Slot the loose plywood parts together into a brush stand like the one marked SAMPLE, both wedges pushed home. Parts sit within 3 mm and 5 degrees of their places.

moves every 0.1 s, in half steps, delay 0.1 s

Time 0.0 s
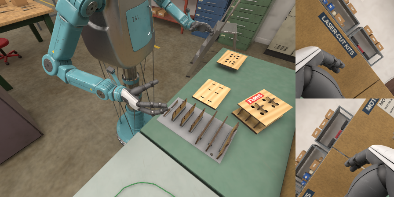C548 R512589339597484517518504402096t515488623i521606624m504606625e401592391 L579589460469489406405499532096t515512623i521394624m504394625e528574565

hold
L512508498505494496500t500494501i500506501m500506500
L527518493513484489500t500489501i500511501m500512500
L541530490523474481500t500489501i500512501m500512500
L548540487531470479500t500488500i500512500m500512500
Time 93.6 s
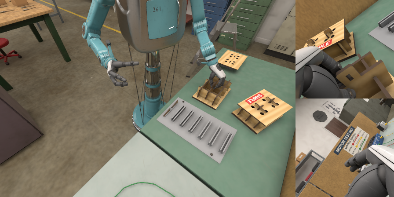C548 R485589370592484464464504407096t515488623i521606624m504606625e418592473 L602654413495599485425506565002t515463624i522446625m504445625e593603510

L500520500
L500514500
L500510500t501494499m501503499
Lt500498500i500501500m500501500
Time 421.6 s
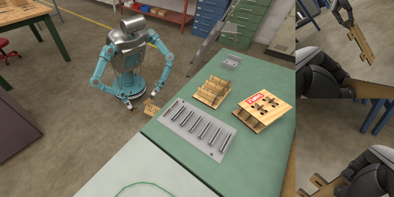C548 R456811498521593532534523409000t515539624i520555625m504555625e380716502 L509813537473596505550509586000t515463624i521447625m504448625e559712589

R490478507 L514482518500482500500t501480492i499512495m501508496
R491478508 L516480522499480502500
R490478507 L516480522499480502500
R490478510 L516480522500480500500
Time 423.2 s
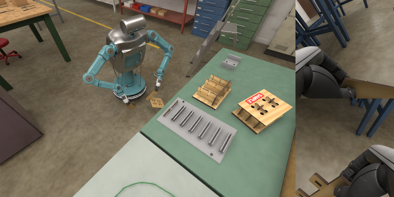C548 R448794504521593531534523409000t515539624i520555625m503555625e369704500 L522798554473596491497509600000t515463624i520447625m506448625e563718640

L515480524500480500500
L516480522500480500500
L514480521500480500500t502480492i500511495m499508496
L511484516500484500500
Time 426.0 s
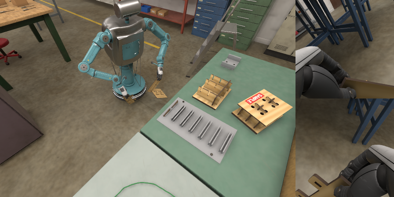C548 R448767504521593531534523409001t515539624i522554625m503555625e364681511 L527764561477596484472509596000t515462624i521446625m504448625e552692657

R500460500e498464513 L500458500e493458502
R500456500e498462513 L500456500e492458504
R500458500e498462513 L500456500e492458504
R500456500e498462513 L500454500e493456502
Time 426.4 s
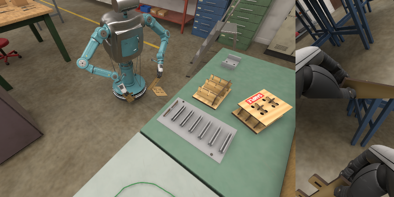C548 R448757504521593531534523409001t515539624i522554625m503555625e364674514 L527754561477596484472509596000t515462624i521446625m504448625e550683658

R500456500e498462513 L500456500e493456502
R500454500e496460512 L500454500e493456502
R500456500e497460510 L500456503e493456502
R500458500t503520492i499487494e499462512 L499458502e493458502
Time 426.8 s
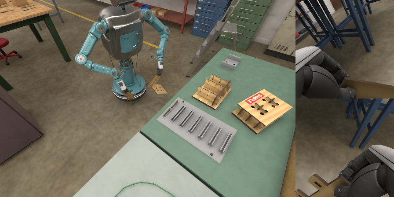C548 R448747504521593531534523409001t515539624i522554625m503555625e363666517 L527744561477596484472510596000t515462624i521446625m504448625e549674658

R499460502e499462512 L500458500e492458501
R499456502e499460512 L500454500e493456502
R500456500e499460512 L500454500e494456501
R500456500e499462512 L500454500e494456501
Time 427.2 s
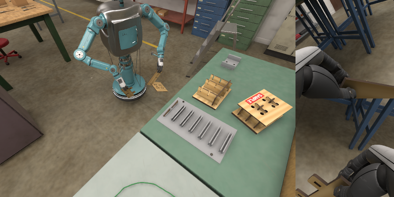C548 R448739504521593531534523409001t515539624i523554625m503555625e363657519 L527736562477596484472509596000t515462624i521446625m504448625e547665659

R500458500e499462512 L500456500e494458501
R498460499e500462510 L500458500e494458501
R500458500e500462510 L500458500e494458501
R500458500e500462510 L500458500e494458501
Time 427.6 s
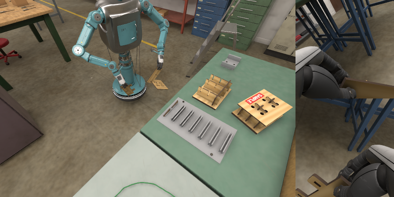C548 R448729504521593531534523409001t515539624i523554625m503555625e363649521 L527726562477596484472509596000t515462624i521447625m504448625e546656659

R500458500e500462510 L500458500e494458501
R500456500e500462510 L500456500e493458502
R500456500e499462512 L500456500e493458502
R499458502e500462510 L502458501e494458501
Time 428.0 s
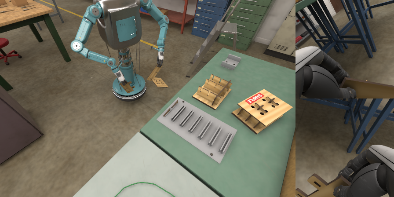C548 R448720504521593531534523409001t515539624i523554625m503555625e363641523 L527717561477596484472509596000t515462624i521447625m504448625e544647659

R499458502e500462510 L499456502e494458501
R500458500e500464510 L499458502502500501500e494458501
R500458500e500464510 L500458500e494460501
R500460500e500464510 L500460500e494460501
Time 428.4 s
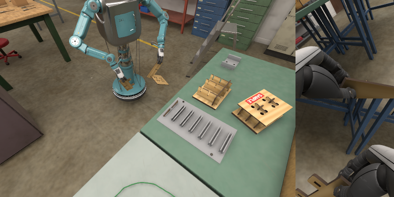C548 R448711504521593531534523409001t515539624i523554625m503555625e363633526 L527708562476596484472509596000t515462624i521447625m504448625e543638659

R500460500e502464511 L500458500e494458501
R500458500e502464511 L500456500t503480492m501509495e493458502
R500456500e500464510 L500456500e493458502
R500460500502500501500e502466511 L500460500e493460502
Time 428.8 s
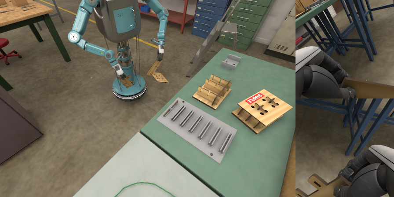C548 R448704504521593531534523409001t515539624i523554625m503555625e363626528 L527701562476596484473509596000t515462624i521447625m504448625e542629659

R499468502e503468512 L500466500e493462500
R500474500e505472514 L500472500e491466498
R500480500t504520492m501492496e502482511 L499480502e493478500
R500486500e500494510 L500486500e493490502
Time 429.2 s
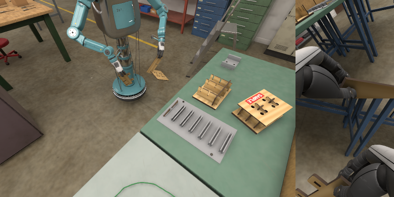C548 R448696504521593532534523409001t515539624i523554625m503555625e364619530 L527693562476596485472508596000t516463624i521446625m505448625e540622659

Re498502509 Le496498502
R500496500
hold
hold
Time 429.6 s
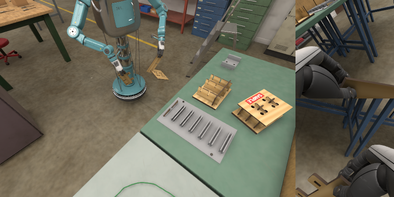C548 R448694504521592532534523409001t516539624i523554625m503555625e364619532 L527691562476596485472509596000t516463624i521446625m505448625e539620659

hold
hold
R500494500 L500492500
R500486500e500494507 L500486500e496490502
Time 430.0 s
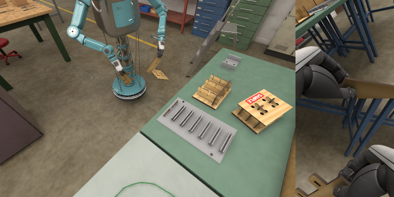C548 R448694504521593532534523409001t516539624i523554625m503555625e364619532 L527691562476596485472509596000t516463624i521446625m505448625e539620659

R500478500e500486513 L502478501e493482502
R500472500e500478513 L500470500e493474502
R500466500e502472511 L500464500e494468501
R500458500i497486494m501492496e502466511 L500456500e494462501
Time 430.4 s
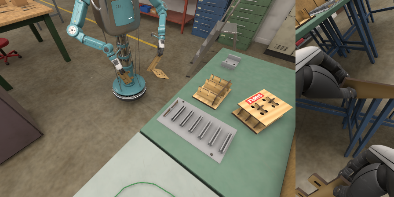C548 R448691504521593532534523409001t516539624i523554625m503555625e364616534 L527688562476596484472509596000t516463624i521446625m505448625e538617660

R500450500e500462510 L500450500e495458504
R500444500e498460509 L500444500e496456505
R500448500e498460509 L500446500e498456503
R500456500e500462507 L499454502e497456500
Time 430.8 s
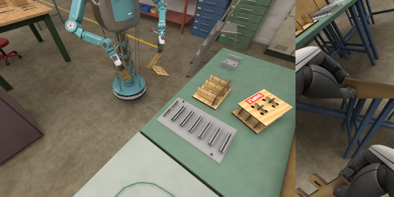C548 R448679504521593532534523409001t516539624i522554625m503554625e363608536 L527677562476596484472509596000t516463624i521446625m505448625e537608661

R500460500e501462506 L499460502e497458500
R500458500e501462506 L500458500e497460500
R500456500e501462506 L500456500e497460500
R500458500e501462506 L500458500e497460500
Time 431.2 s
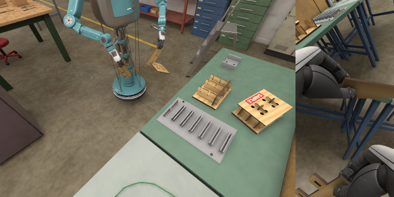C548 R448670504521593532534523409000t516539624i522554625m503554625e364600537 L527667562476596485472509596000t516463624i521446625m505448625e536599661

R500458500e501462506 L500456500e497460500
R500460500e501462506 L500456500e497460500
R499460502e501462506 L500458500e497460500
R499460502e501462506 L500460500e496460499
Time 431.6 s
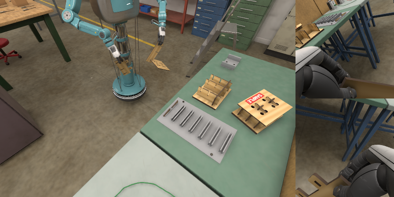C548 R448661504521593532534523409000t516539624i522554625m503554625e364592539 L527658562476596485472509596000t516463624i521446625m505448625e536591661

R500456500e501460506 L500456500e497458500
R500458500e502460504 L500456500e498458499
R500460500e502460504 L500460500e498458499
R500456500e502460504 L500458500e497458500
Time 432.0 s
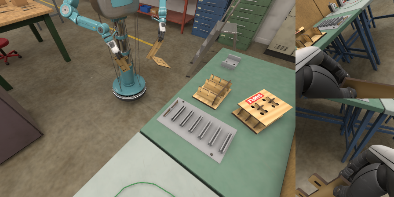C548 R448653504521593532534523409000t516539624i522554625m503554625e364584540 L527649562476596485472509596000t516463624i521446625m505448625e535582661

R500456500e502460504 L500456500e497458500
R500456500e502460504 L500454500e499458502
R500458500e502462504 L500458500e497458500
R500456500e502460504 L500456500e497458500
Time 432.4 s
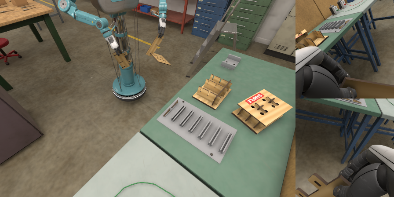C548 R448644504521593532534523409000t516539624i522554625m503554625e364575541 L527641562476596485472509596000t516463624i521446625m505448625e534573661

R500456500e502460504 L500454500e499458502
R500456500e500460503 L500454500e499458502
R499458502e499462504 L500456500e499460502
R500462500e501462506 L500460500e497460500
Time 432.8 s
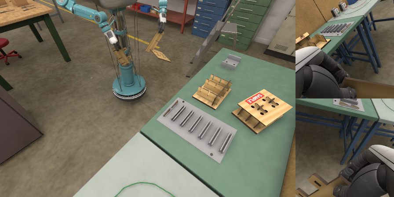C548 R448634504521593532534523409000t516539624i522554625m503554625e365567542 L527631562476596485472509596000t516463624i521446625m505448625e534565661

R500460500e502462504 L500460500e497460500
R500458500e502462504 L500458500e497460500
R500458500e501462506 L500456500e499460502
R500458500e501462506 L499456502e499460502
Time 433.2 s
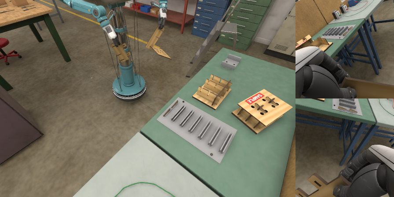C548 R448627504521593532534523409000t516539624i522554625m503554625e365559543 L527624562476596485472509596000t516463624i521446625m505448625e533556661

R500458500t502520492i497485493m501492496e501462506 L500456500e497460500
R500458500e502462507 L500458500e497460500
R500462500e502462507 L500462500e496460499
R500468500i501486494e506464509 L500468500e494462498
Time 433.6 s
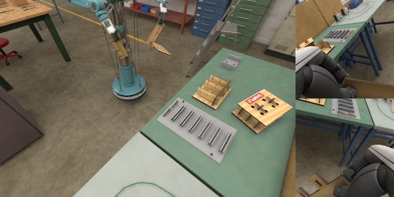C548 R448618504521593532534523409000t515539624i520554625m504554625e365551544 L527615562476596484472509596000t516463624i521446625m505448625e533548661

R500476500e506474509 L500474500e494470498
R500484500e504486508 L499484502e496484499
Re501498506 L499492502e497496500
R500496500
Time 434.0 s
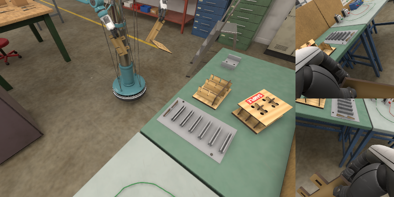C548 R448612504521593532534523409000t516538624i521554625m504553625e367545545 L527609562476596485472509596000t516463624i521446625m505448625e532542661

hold
hold
hold
hold
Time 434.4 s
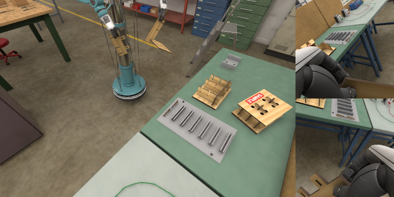C548 R448612504521593532534523409000t516538624i521554625m504553625e367546546 L527609562476596485472509596000t516463624i521446625m505448625e531542661

R498492503 L503488500
R496484505t501520492m501494497 L507478500
R495474506 L510464503
R494466508 L510454503
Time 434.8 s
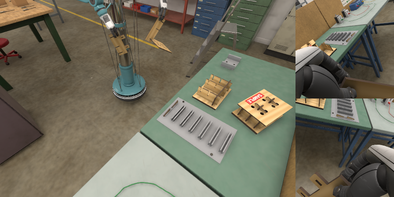C548 R448610505521593532534523409000t516538624i521554625m504553625e366545546 L528606562476596484472509596000t516463624i521446625m505448625e532541662

R493464510 L513450502
R492464511 L513450502
R493464510 L513448502
R493464510 L513448502
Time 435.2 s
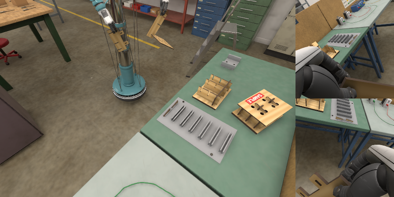C548 R446603506521593531534523409000t516539624i521554625m505554625e362543546 L530597562476596484472509596000t516463624i521446625m505448625e536538664

R493464510 L513448502
R493464510 L513448502
R493464510 L513448502
R491466508 L513452502
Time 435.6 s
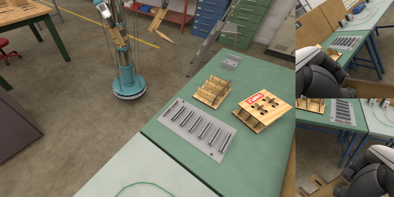C548 R445595508521593531534523409000t516539624i521554625m505554625e359542545 L533586563476596484472509596000t516463624i521446625m505448625e540533666

R494472508 L509462502
R496480505 L507472500
L504484501
R500496500 L502494501
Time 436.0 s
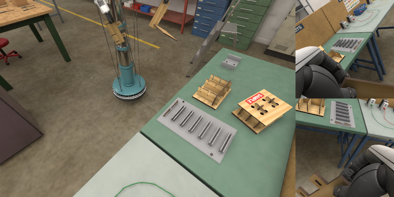C548 R443589510521593531534523409000t516539624i521554625m505554625e356540544 L535578563476596484472509596000t516463624i521446625m505448625e542530667

hold
hold
hold
Rt500521492 B505501501
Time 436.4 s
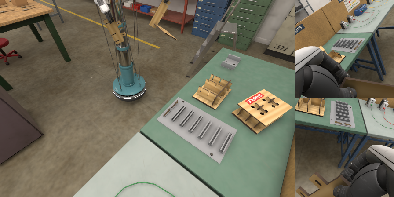C548 R443589510521593532534523409000t516539624i521554625m505554625e356540544 L535577563476596484472509596000t516463624i521446625m505448625e543530667

B517504503
B530507506
R508502493 B542509509
B551511510
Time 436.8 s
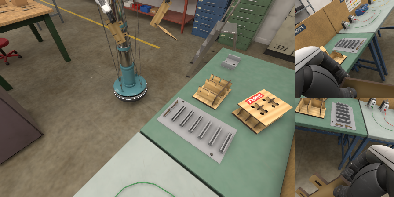C548 R447589508521593531535523409000t515539624i521554625m505554625e362540539 L538577562477596484472509596000t516463624i521446625m505448625e548530663

B558513511
B560514512
B558513512
B553512511
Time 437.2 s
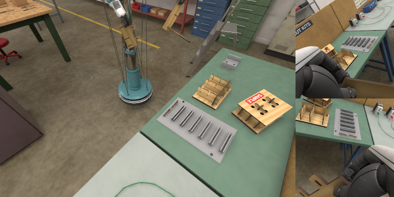C548 R473589490520593532538523411000t515539624i521554625m505554625e384540521 L563577548477596483468509594000t516462624i521446625m505448625e565530651

B545510509
B535508507
L495496503500500500500 B523505505
B510502502
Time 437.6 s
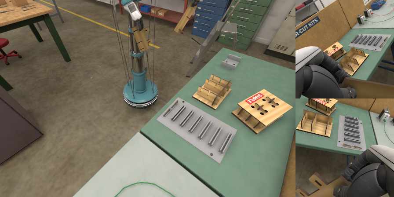C548 R494589478518593533541524412000t515539624i521554625m505554625e403540506 L582578538477596483466508594000t516462624i521446625m505448624e581530642

hold
B500500500
B502501501
B504501501
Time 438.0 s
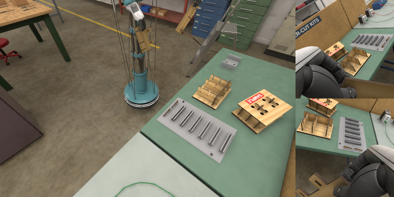C548 R495589477518593533541523412000t515539624i521554625m505554625e406540504 L583577537477596483465508593000t516462624i521446625m505448624e583530640

B505501501
B506501501
B506502501
Rm500494498 B507502501
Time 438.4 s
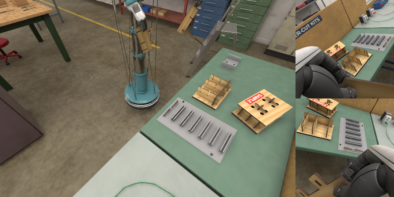C548 R498589475518593533541523412000t515539624i521554625m505554625e408540503 L585577536477596483465508593000t516462624i521446625m505448624e584530640

B508502501
B509501502
B509502502
B509502502
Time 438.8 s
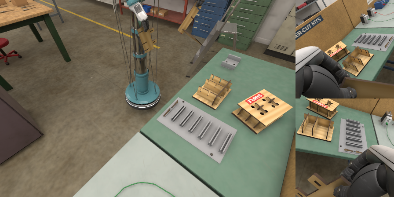C548 R501589474518593533542523412001t515539624i521554625m504555626e411540501 L588577535477596483465508593000t516462624i521446625m505448624e587530638

B509502502
B510502502
B510502502
B510502502
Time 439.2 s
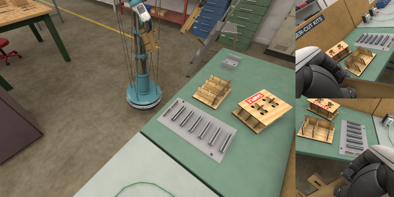C548 R505589472518593533542523412001t515539624i521554625m504555626e415540498 L592577533477596483464508593000t516462624i521446625m505448624e590530636

B511502502
B511503502
B510503502
Rt502521492m500493496 B509502502
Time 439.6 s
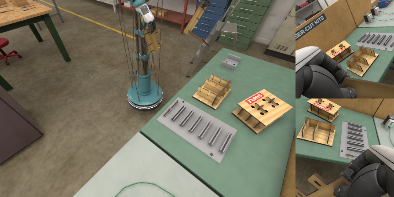C548 R509589469518593533543523413001t515539624i521554625m504555626e419540494 L596577530478596482463508593000t516462624i521446625m505448624e593530634

B509502502
B509502502
Lm500508496 B509502502
B508501501
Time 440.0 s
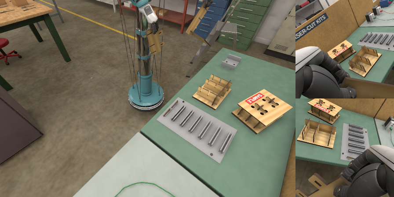C548 R513589467518593534543523413000t515539625i521554625m504554625e423540492 L600577529478596482463508592000t516462624i521446625m505448624e597530632

B507501501
B506501501
B505501501
B504501501
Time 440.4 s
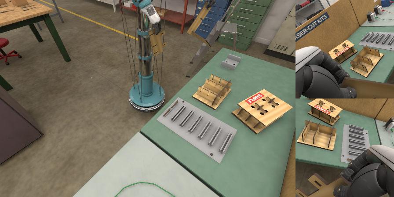C548 R516589465517593534544523413000t515539625i521554625m504555625e426540489 L602577527478596482463508592000t516462624i521446625m505448625e599530631

B503501501
B503501501
hold
hold
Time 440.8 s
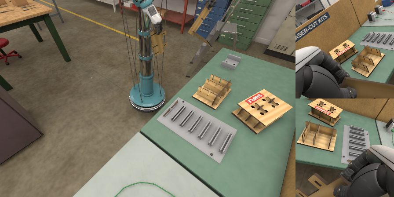C548 R518589464517593534544523413000t515539625i521554625m504555625e428540488 L604577527478596482462508592000t516462624i521446625m505448625e600530630

hold
hold
B501500500
B502500500
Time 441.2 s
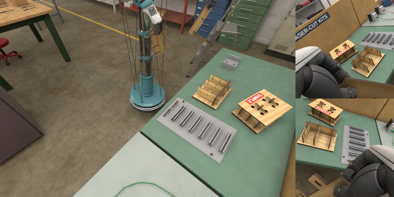C548 R518589464517593534544523413000t515539625i521554625m504555625e428540488 L604577527478596482462508592000t516462624i521446625m505448625e600530630

hold
B502501500
B503501501
B503501501
